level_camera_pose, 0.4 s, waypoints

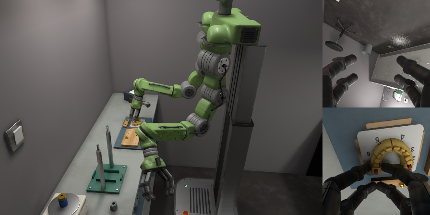R -175 875 1459, -21 98 4, -17 1 -98, 15, tips 18 -15 147, 18 16 146, -18 7 146, -18 -6 146. L 2 755 680, 23 65 -73, 83 26 50, 66, tips 18 41 147, 18 -41 147, -18 -41 147, -18 41 147. Base. Camera 1711, 1 48 88, 100 -1 0
R456719615479598504483501402015t500500500i500500500m500500500r500500500 L501689420523565427583526550066t500500500i500500500m500500500r500500500 B500500500

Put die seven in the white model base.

R456719615479598504483501402000t500503499i500495498m500495498r500504498 L501689420523564427583526550066
